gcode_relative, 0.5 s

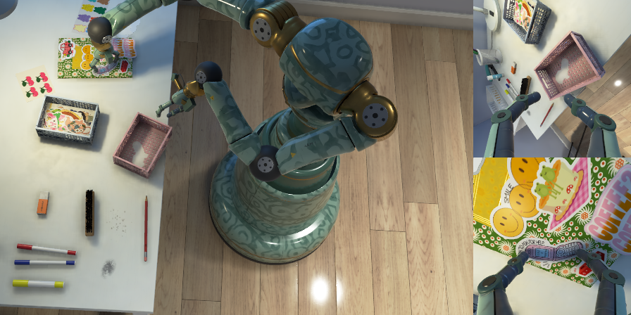R 336 -492 19, 0 0 -100, -99 16 0, 49, tips 0 -30 97, 0 30 97. L 355 -220 151, 59 -22 -78, -73 26 -63, 24, tips 0 18 96, 0 -17 96. Camera 865 349 1669, -34 -22 -91, -72 68 11

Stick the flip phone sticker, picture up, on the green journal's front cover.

T1 G91 G1 X-0.5 Y0.5 Z-6.3 A0.0 B0.0 C0.0 S48.8
T2 G91 G1 X-0.1 Y0.3 Z0.1 A0.0 B0.0 C0.0 S24.3
